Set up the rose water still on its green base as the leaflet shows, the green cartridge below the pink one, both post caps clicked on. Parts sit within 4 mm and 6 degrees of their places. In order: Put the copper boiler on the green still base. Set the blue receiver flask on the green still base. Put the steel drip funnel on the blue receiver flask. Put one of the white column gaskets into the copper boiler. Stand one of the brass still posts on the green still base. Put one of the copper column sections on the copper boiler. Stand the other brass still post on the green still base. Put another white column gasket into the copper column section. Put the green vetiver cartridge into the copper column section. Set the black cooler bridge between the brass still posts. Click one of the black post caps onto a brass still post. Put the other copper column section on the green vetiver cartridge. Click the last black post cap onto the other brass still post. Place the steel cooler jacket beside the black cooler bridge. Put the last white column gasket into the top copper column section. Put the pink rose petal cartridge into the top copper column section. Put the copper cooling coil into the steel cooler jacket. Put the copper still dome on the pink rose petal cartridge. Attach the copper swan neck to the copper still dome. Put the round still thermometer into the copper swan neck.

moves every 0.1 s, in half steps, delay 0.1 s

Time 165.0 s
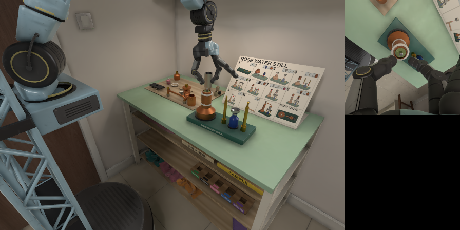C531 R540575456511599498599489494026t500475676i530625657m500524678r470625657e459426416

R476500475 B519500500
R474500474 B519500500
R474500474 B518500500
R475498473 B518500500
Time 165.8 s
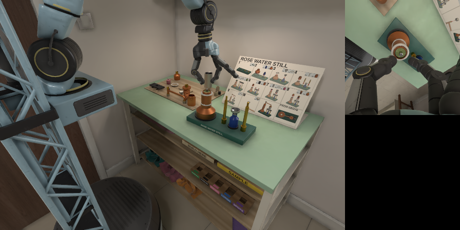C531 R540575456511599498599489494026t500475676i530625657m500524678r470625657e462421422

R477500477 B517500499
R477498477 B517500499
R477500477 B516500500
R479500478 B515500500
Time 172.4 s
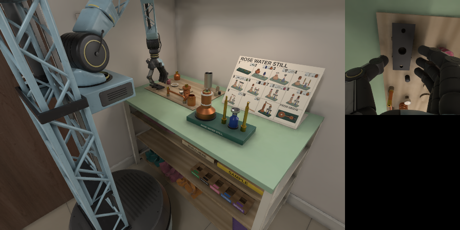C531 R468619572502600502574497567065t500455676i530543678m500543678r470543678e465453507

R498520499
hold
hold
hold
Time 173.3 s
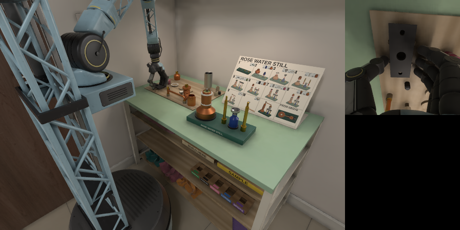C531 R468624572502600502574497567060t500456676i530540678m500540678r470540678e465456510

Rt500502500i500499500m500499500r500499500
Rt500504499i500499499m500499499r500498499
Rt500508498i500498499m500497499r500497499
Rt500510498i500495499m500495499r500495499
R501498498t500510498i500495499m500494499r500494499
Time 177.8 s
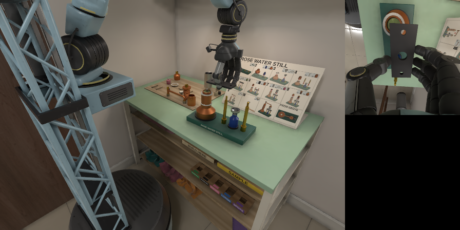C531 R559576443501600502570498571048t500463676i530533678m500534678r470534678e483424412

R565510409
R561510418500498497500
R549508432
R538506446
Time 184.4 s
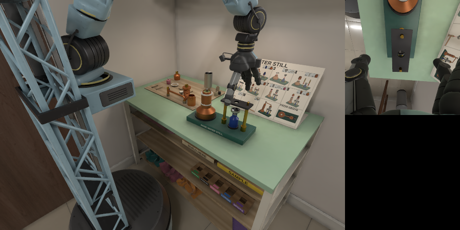C531 R568581429502600501570498571149t500413676i530625657m500584678r470624657e490430403

R444478585503514502500t500510500m500490500
R441478593503516502500t500508500m500489500
R438480598502518504500t500507499m500489500e471478541
R436484600504520505500t500506499m500489500
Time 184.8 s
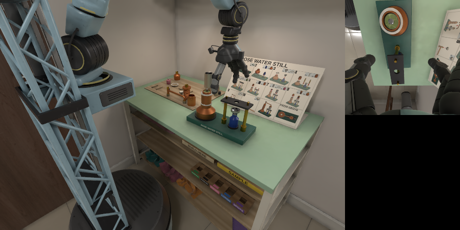C531 R557576446502600502577497564125t500423677i530625657m500572678r470624657e483424412

R438492598505520503500t500506499m500489500
R439502599505520503500t500507500m500489500
R439510599503520502500t500508500m500489500
R440518597506520502500t500509500m500488500
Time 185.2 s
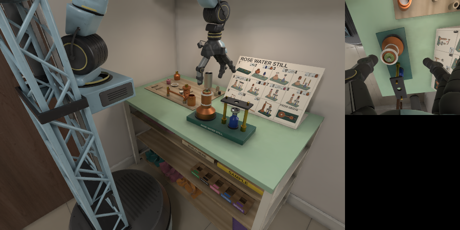C531 R545575467500600505585497552105t500430676i530625657m500559678r470624657e479421421

R440524597506518502500t500509500m500488500
R440528597506518502500t500509500m500488500
R440530597504520501500t500509500m500488500
R439530596504520501500t500509500m500488500
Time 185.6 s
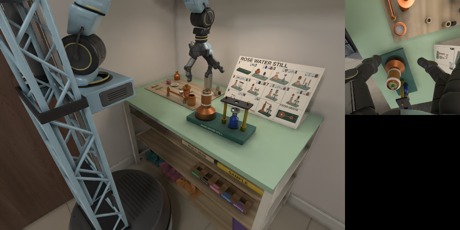C531 R533580486500600508592497540082t500440676i530625657m500545678r470624657e478421431

R439530596504520501500t500509500m500488500e505512558
R442532596504518501500t500509500m500488500e504514560
R443534594504518501500t500510500m500495500
R441536596506518499500t500511500m500495500
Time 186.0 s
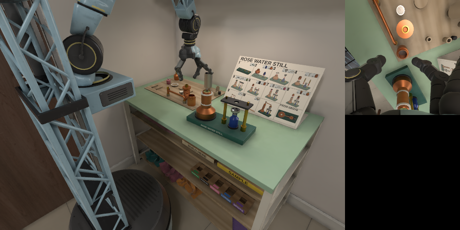C531 R521587506501599510596497526058t500450676i530625657m500531678r470624657e479424444

R443536594506520499500t500512500m500496500
R442536591506520499500t500512500
R445538588506518499500t500512500
R445542588506518499500t500501499m500498499
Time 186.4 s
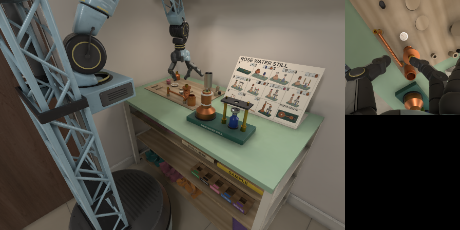C531 R509594525503599513599496512041t500462676i530625657m500527678r470624657e476427460

R446546587506518499500t500501500m500499500
R444548588504516498500t500503500m500500499
R445550584504514498500t500505500m500501500
R447550578503512500500t500505500
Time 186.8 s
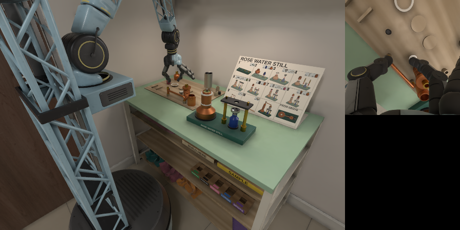C531 R498604543505599515600495501036t500466676i530625657m500525678r470624657e472433479

R456546569503510500500t500501499m500499500
R462536557503506500500t500505498i500498501m500492498r500498502
R473526542t500503500i500499500m500500501r500501500
R486514520t500503500i500499500m500497500r500499501
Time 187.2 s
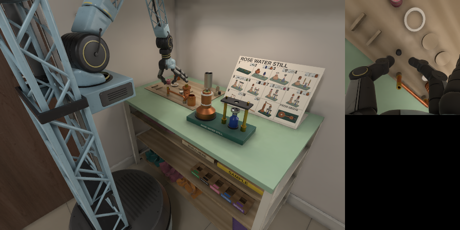C531 R489612556505598517600496494029t500470675i530623658m500522677r470624658e465441494

R497504505501500498500t500501501i500502499m500504501r500501499
hold
Rr500504497
hold
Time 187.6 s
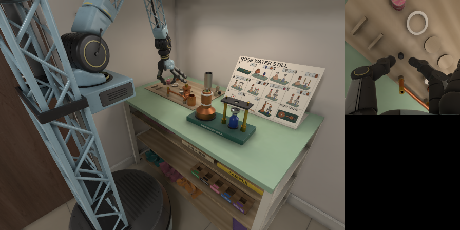C531 R488613558506598517600495494030t500472676i530625657m500525678r470622659e464443497

R501516498r500502498
R502534497
R502544497
R503538500
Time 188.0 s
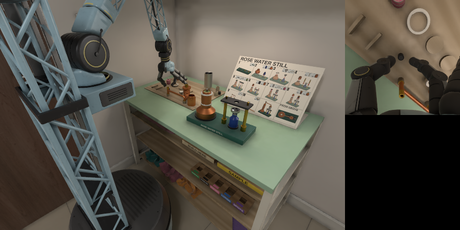C531 R489618557506598517600495494031t500472676i530625657m500526678r470625657e465445499

R500530500
R500524500
R498516499
hold
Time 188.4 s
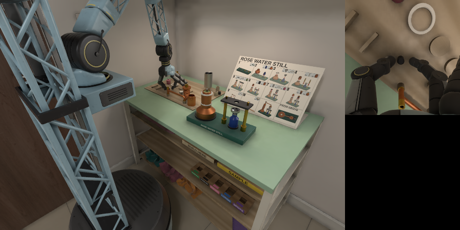C531 R489624557506598517600495494031t500472676i530625657m500526678r470625657e467449503

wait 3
R501502498
hold
R500502500
R500502500
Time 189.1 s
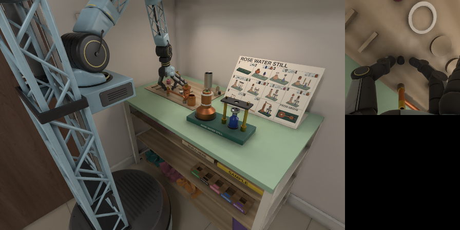C531 R489624557506598517600495494030t500472676i530625657m500526678r470625657e467450503

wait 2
Rt500503500m500497500
Rt500505500m500495500
hold
Rt500505500m500495500
Rt500505500m500495500
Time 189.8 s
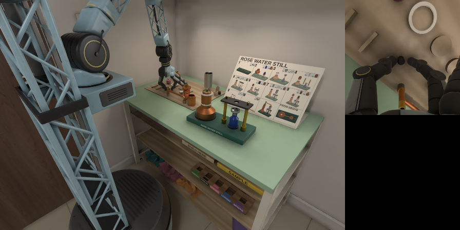C531 R489624557506598517600495494023t500475676i530625657m500521678r470625657e467450503

Rt500505500m500495500
Rt500505500m500495500
Rt500501500m500499500
Rt500504498i500499501m500493497r500498502
Rt500508497i500495504m500487495r500493506
Rt500511496i500492506m500483493
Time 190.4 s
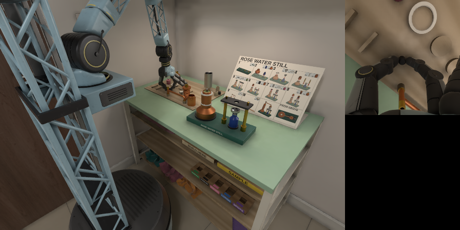C531 R489624557506598517600495494015t500479676i530625657m500517678r470625657e467450503

Ri500493506r500492506
Rt500511496i500492506m500484493r500492506
Ri500492506r500492506
Ri500492506r500492505
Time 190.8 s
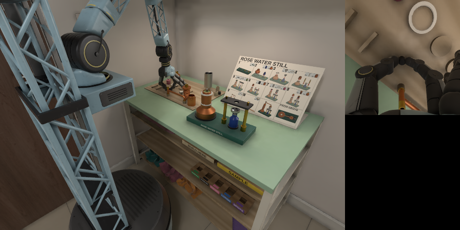C531 R489625557506598517600495494013t500480675i530617664m500516677r470615664e467450503

Ri500492505r500492505
Ri500492505r500492505
Rr500492505
R500496500i500494503r500492504
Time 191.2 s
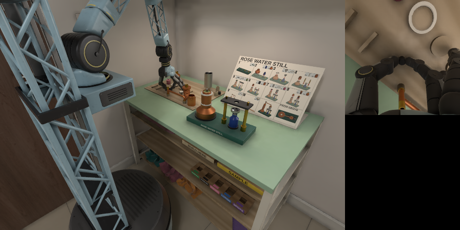C531 R489625557506598517600495494012t500480675i530606671m500516677r470606671e467450503

R500490500
R500482500t500511496i500496502
R500476500i500496502r500496502
R500470500
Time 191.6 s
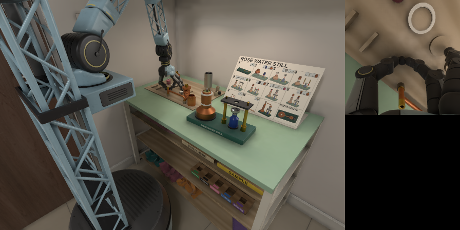C531 R489623557506598517600495494012t500480675i530600674m500516677r470598675e466449502

R500468500
R500476500i500497501
hold
hold
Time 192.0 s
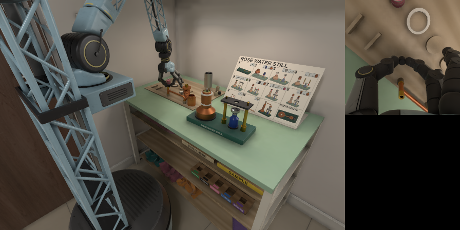C531 R489617557506598517600495494012t500480675i530597676m500516677r470595677e465445499

hold
hold
R516482487
R533464472
R550446454e530460433
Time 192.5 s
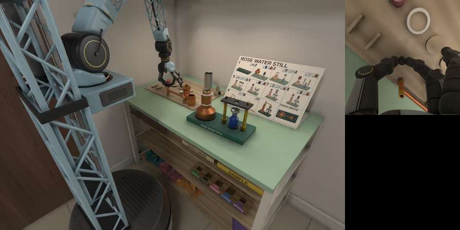C531 R489616557506598517600495494012t500480675i530595676m500516677r470595677e465444498

R557440445e534458421
R564436435e534456411
R563438425
R560446415
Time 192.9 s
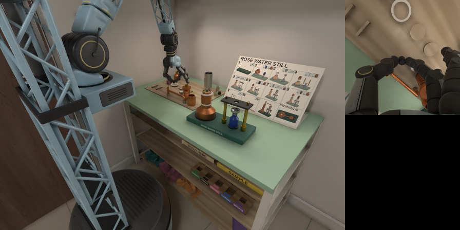C531 R500604546506598517600494494012t500480675i530595676m500516677r470595677e471436483

R558454409
R554460403
R551462401
R548466402
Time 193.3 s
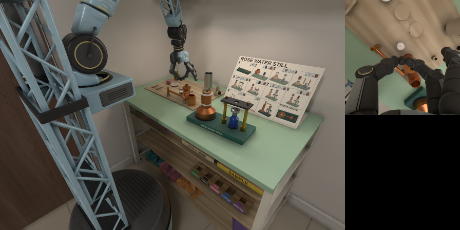C531 R512595528506598517600494494012t500480675i530595676m500516677r470595677e475428465

R549468404
R549470404
R550472403
R548472402
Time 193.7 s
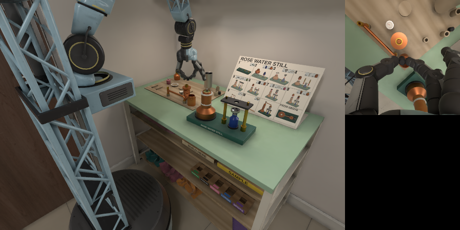C531 R522588508506598517600494494012t500480675i530595676m500516677r470595677e476423448

R548472402e502488418
R550470403e500490421
R553472398e496492426
R554470396e493492434
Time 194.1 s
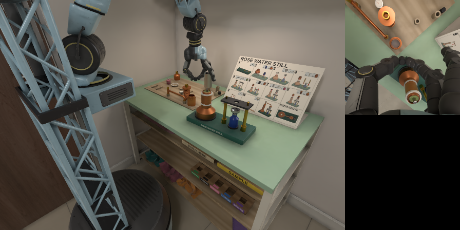C531 R532582489506598517600495494012t500480675i530595676m500516677r470595677e476420432

R552472400502498501500e494494439
R553476398e496496443
R553480398e498502447
R553486398e504506449
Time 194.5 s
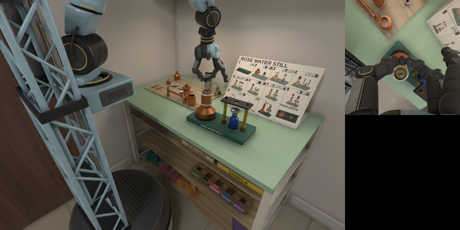C531 R542577468506598518600495495012t500480675i530595676m500516677r470595677e475419419

R552494397e509508450
R550500398e516512453
R546504405e517514456
R540506420e517514463
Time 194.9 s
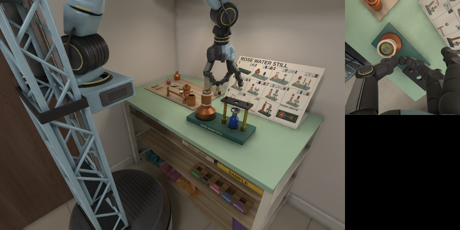C531 R553575447505598518600495495012t500480675i530595676m500516677r470595677e476421409

R531508436e515514472
R521506461e510508483
Re505504493
R501500498
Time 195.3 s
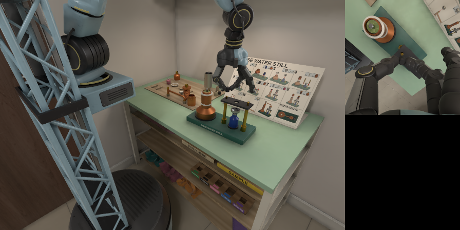C531 R559576433505598518600496495012t500480675i530595676m500516677r470595677e479423402

hold
hold
R500512507
R500522514
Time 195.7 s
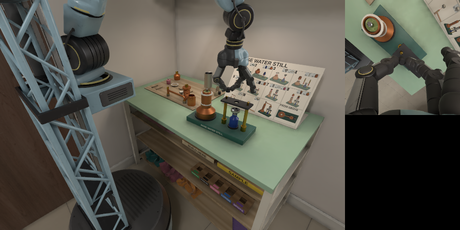C531 R560576433506598517600495495012t500480675i530595676m500516677r470595677e479423402

R500526514
R500520507498500499500
R499516502
R499514502
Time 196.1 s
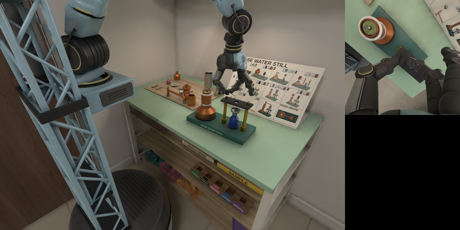C531 R560581435506598517600495495012t500480675i530595676m500516677r470595677e483425403

R499514502
R498512499
hold
R500502500
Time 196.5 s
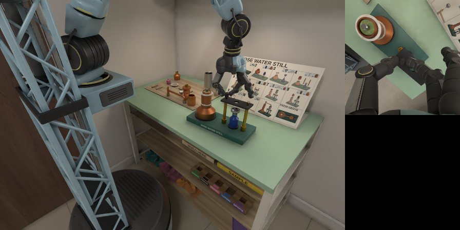C531 R559583435506598517600495495012t500480675i530595676m500516677r470595677e485426403

hold
hold
hold
R500506500
R500512500500500503500
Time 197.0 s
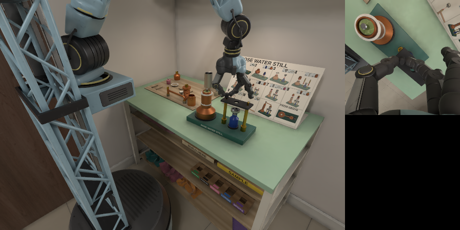C531 R559584435506598517600495495012t500480675i530595676m500516677r470595677e485426403

R500514500
R500510500
R500508500
R498512499
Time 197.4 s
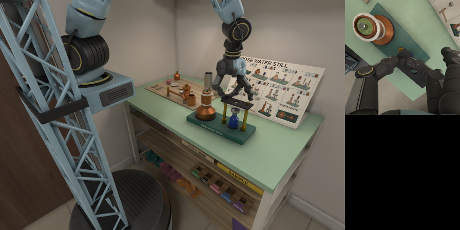C531 R560586435505598517600496495012t500480675i530595676m500516677r470595677e487428403

R500514500
R500516500
R500516500
R500516500
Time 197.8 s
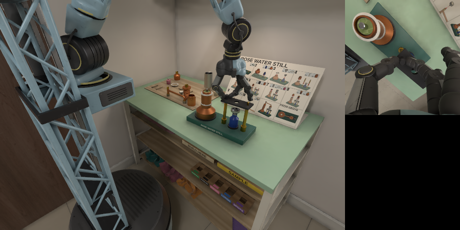C531 R559586435505598517600496495012t500481675i530595676m500517677r470595677e487428403

hold
hold
R500508500
R500502500
R500496500
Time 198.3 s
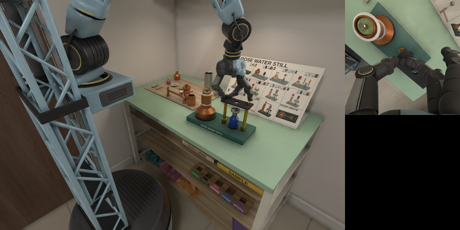C531 R559586435504599517600496495012t500481675i530595676m500517677r470595677e487428403

R500492500
hold
R500496500
hold
